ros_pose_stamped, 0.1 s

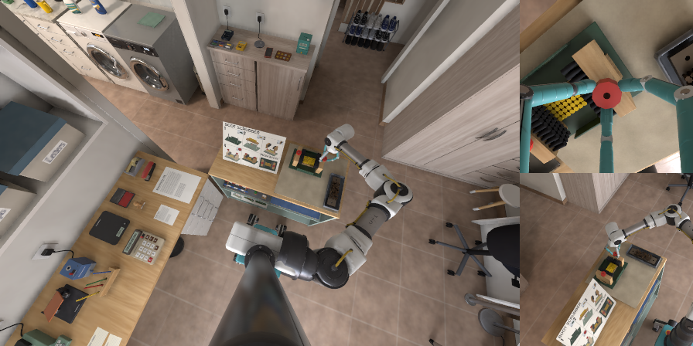R 649 -217 146, 0 -1 -100, -91 -42 0, 29, tips 0 -20 198, 18 11 199, -17 11 199. Base. Camera 30 11 1186, 34 13 -93, 34 -94 0
pose: {position: {x: 0.6488, y: -0.2170, z: 0.1458}, orientation: {x: 0.843, y: -0.539, z: 0.002, w: 0.002}}
gripper: {position: 0.0288}
thumb: {thumb_x: 0.0000, thumb_y: -0.0205, thumb_z: 0.1980}
index: {index_x: 0.0184, index_y: 0.0113, index_z: 0.1988}
middle: {middle_x: -0.0174, middle_y: 0.0106, middle_z: 0.1987}
base: {forward: 0.0000, left: 0.0000, turn_left: 0.000}

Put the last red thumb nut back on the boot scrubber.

pose: {position: {x: 0.6487, y: -0.2173, z: 0.1353}, orientation: {x: 0.845, y: -0.535, z: 0.000, w: 0.000}}
gripper: {position: 0.0141}
thumb: {thumb_x: 0.0000, thumb_y: -0.0014, thumb_z: 0.1917}
index: {index_x: -0.0075, index_y: -0.0048, index_z: 0.1878}
middle: {middle_x: 0.0085, middle_y: -0.0054, middle_z: 0.1877}
base: {forward: 0.0000, left: -0.0001, turn_left: 0.000}
